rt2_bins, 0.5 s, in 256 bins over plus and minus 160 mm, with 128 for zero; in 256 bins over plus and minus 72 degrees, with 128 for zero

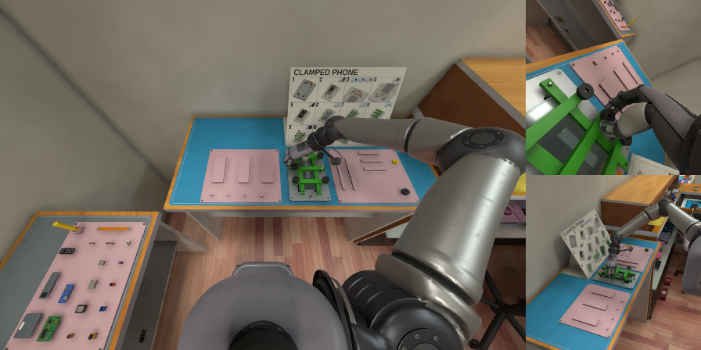R 486 -121 56, 0 -1 -100, -4 100 -1, 17, tips 12 24 104, 21 53 105, 5 55 105, -9 35 48. Base. Head 0 59. Camera 118 -2 602, 52 0 -86, 0 -100 0

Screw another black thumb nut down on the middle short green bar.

0 128 129 128 128 129 22 248 128 128 128 128 128 128 128 128 128 128 129 127 128 128 128 128 128
